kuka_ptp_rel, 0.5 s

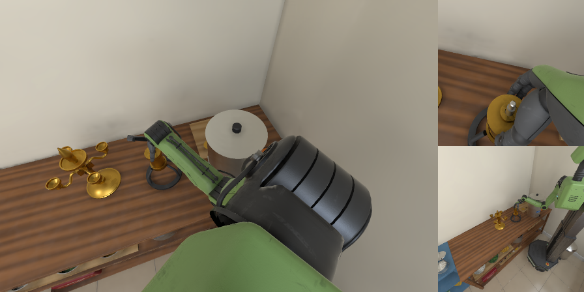R joints 15 6 95 -79 51, 567 -197 203, 10 36 -93, 73 -66 -18, 63, tips 14 7 125, 24 84 126, 6 85 125, -10 40 59. Torso joints 863. Base. Camera 95 -56 846, 35 -44 -83, -78 -63 0

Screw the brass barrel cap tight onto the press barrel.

PTP_REL {A1 5.26, A2 -1.14, A3 -4.99, A4 -4.72, A5 -22.62}
GRIP(72.7)
SET_thumb({thumb_x -1.1, thumb_y -13.7, thumb_z 0.0})
SET_index({index_x 0.3, index_y 6.7, index_z 0.0})
SET_middle({middle_x 0.1, middle_y 10.2, middle_z 0.1})
SET_ring({ring_x 0.0, ring_y 0.0, ring_z 1.4})
